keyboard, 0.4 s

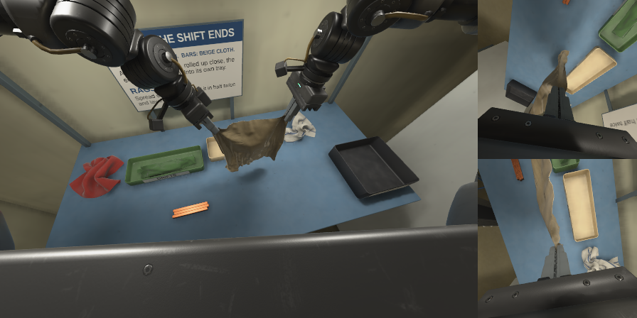R 151 342 374, -20 98 3, -23 -7 97, 2. L -73 338 319, 41 91 10, -53 14 84, 1. Base. Head -3 57. Camera 670, 0 84 54, 100 0 0

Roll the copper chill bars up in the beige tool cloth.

R> x2 L> x1
